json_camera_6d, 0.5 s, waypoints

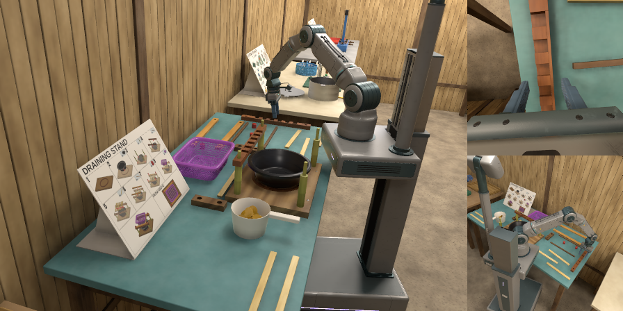R 227 -223 2150, 13 92 37, -31 39 -87, 53. Base. Camera 771, 4 -90 -43
{"arm": {"position": [0.227, -0.223, 2.150], "rotation": [0.944, 0.006, -0.331, -0.306, 0.394, -0.867], "gripper": 0.053}, "base": [0.000, 0.000, 0.000]}

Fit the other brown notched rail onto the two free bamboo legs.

{"arm": {"position": [0.226, -0.187, 2.167], "rotation": [0.944, 0.007, -0.330, -0.306, 0.396, -0.866], "gripper": 0.053}, "base": [0.000, 0.000, 0.000]}
